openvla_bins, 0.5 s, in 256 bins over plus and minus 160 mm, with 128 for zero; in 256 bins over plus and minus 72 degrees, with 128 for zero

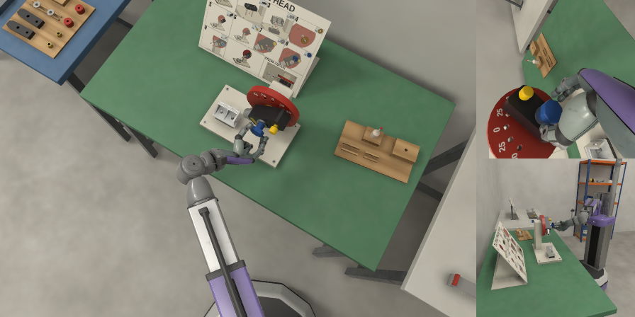R 55 -72 1046, 51 -83 24, 64 55 54, 50, tips 15 15 122, 23 79 123, 6 80 123, -8 30 74, -18 31 65. Base. Camera 1201, -1 -27 -96

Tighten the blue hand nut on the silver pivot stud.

128 127 128 76 210 105 135 128 128 128 128 128 128 128 127 127 128 129 131 128 129 130 128 128 128
